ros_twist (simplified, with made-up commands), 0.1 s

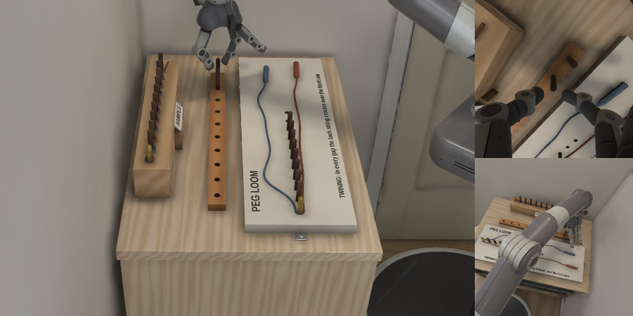R 753 217 911, 0 -1 -100, -23 -97 0, 27, tips 0 -28 176, 30 124 158, 0 22 177, -30 123 159. Base. Camera -327 1425 1862, 50 -60 -62, -76 -65 2

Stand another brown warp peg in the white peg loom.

twist: {linear: {x: -0.004, y: 0.004, z: -0.017}, angular: {x: 0.00, y: 0.00, z: 0.00}}
gripper: {position: 0.015}
thumb: {thumb_x: 0.000, thumb_y: -0.072, thumb_z: 0.029}
index: {index_x: 0.000, index_y: 0.039, index_z: -0.049}
middle: {middle_x: 0.000, middle_y: 0.155, middle_z: 0.058}
ring: {ring_x: 0.000, ring_y: 0.053, ring_z: -0.044}
cmd_vel: {linear: {x: 0.000, y: 0.000}, angular: {z: 0.00}}
